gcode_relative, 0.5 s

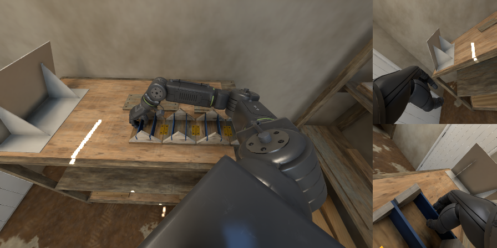R 521 -182 45, 4 3 -100, 52 85 4, 14, tips 13 26 104, 18 53 106, 3 52 105, -11 53 102, -23 54 91. L 438 360 192, 25 -7 -97, -93 25 -26, 12, tips 12 -22 104, 12 -57 105, 5 -37 62, -8 -34 56, -18 -33 50. Base. Head -44 50. Camera 107 -53 527, 45 -45 -77, -70 -72 0

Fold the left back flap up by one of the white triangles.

T1 G91 G1 X-4.7 Y-7.7 Z76.9 A1.0 B0.4 C-2.5 S25.8
T1 M100 (thumb) 0.3 -7.7 0.0
T1 M100 (index) 0.0 9.1 0.0
T1 M100 (middle) 0.2 8.7 -0.1
T1 M100 (ring) 0.0 8.9 0.0
T1 M100 (little) -0.1 8.9 0.0
T2 G91 G1 X0.0 Y0.0 Z0.0 A0.0 B0.0 C0.0 S12.0
